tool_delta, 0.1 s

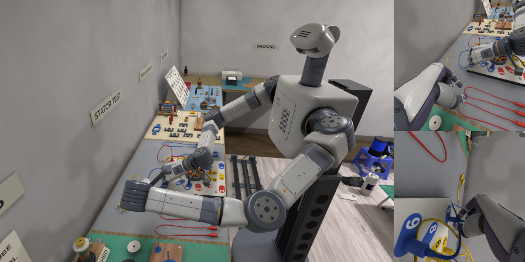R -121 690 798, -47 68 56, -76 0 -65, 0, tips 15 38 124, 16 57 125, 7 43 71, -10 40 63, -21 39 57. L -112 587 571, 41 87 29, 58 0 -82, 8, tips 15 -30 125, 15 -63 125, 6 -43 74, -10 -40 66, -22 -39 60. Base. Camera 744, 2 48 88, 100 -3 0

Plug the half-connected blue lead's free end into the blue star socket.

R509496505502502500500t505535481i508464479m500500497r500500497l501501498 L500500500500500500501t501500500i500499500m500500500r500499500l501500500 B500500500
